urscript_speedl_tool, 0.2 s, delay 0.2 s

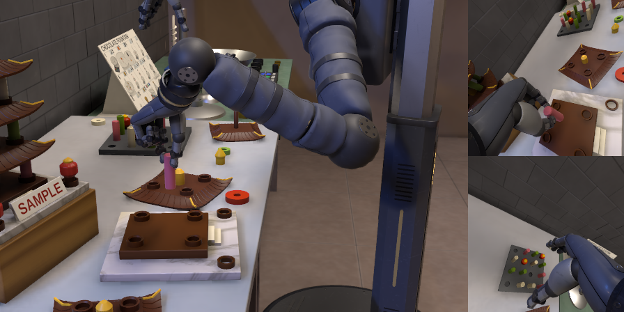R -176 203 1531, 0 100 0, -93 0 37, 96, tips 15 -12 123, 21 106 124, 4 106 125, -13 107 122, -28 104 102. L -119 370 1026, 4 100 5, 70 1 -71, 7, tips 15 -30 124, 16 -59 126, 7 -44 65, -10 -42 57, -22 -41 52. Base. Camera 540, 0 34 94, 100 0 0

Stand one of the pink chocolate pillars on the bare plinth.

speedl(in_tool([0.000, 0.000, 0.000, 0.00, 0.00, 0.00]), a=5) # right
rq_move(0) # right
set_thumb([0.000, 0.000, 0.000]) # right
set_index([0.000, 0.000, 0.000]) # right
set_middle([0.000, 0.000, 0.000]) # right
set_ring([0.000, 0.000, 0.000]) # right
set_little([0.000, 0.000, 0.000]) # right
speedl(in_tool([-0.030, 0.124, 0.089, 0.00, 0.02, -0.08]), a=5) # left
rq_move(255) # left
set_thumb([0.000, 0.000, 0.000]) # left
set_index([0.000, 0.000, 0.000]) # left
set_middle([0.000, 0.000, 0.000]) # left
set_ring([0.000, 0.000, 0.000]) # left
set_little([0.000, 0.000, 0.000]) # left
set_base([0.000, 0.000, 0.00])
